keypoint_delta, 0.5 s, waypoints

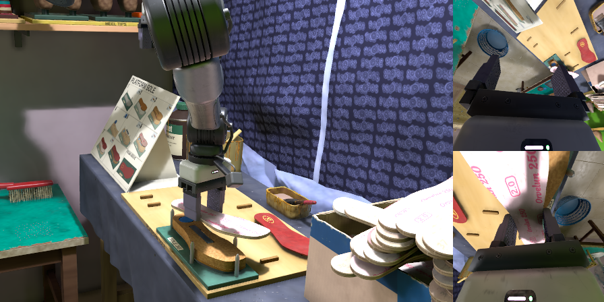R -27 396 953, -1 100 0, -72 -1 -70, 49. L -156 105 1303, 0 100 0, 88 0 -48, 94. Camera 493, 1 27 96, 100 -5 0

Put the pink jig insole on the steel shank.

R484511502508500478495501524 L500500500
